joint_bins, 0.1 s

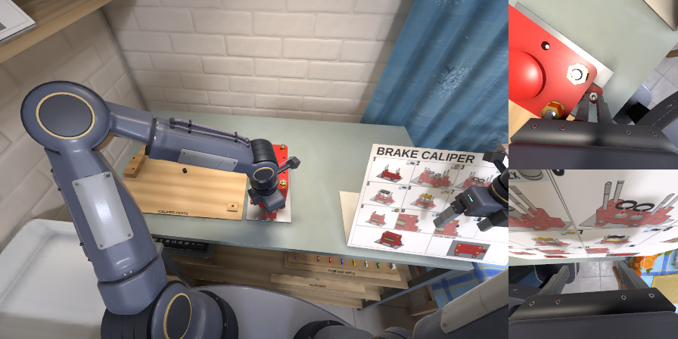R joints -32 18 -69 97 1 65 -42, 382 -420 967, 0 1 -100, 12 -99 -1, 92. L joints 8 34 47 116 -50 53 16, 381 38 891, 10 -13 -99, -79 -61 0, 13. Torso joints 452. Base. Head 12 50. Camera 47 15 1461, 62 13 -77, 20 -98 0

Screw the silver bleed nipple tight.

128 128 128 128 128 128 128 213 128 128 128 128 129 128 127 52 128 128 128 128 128 128
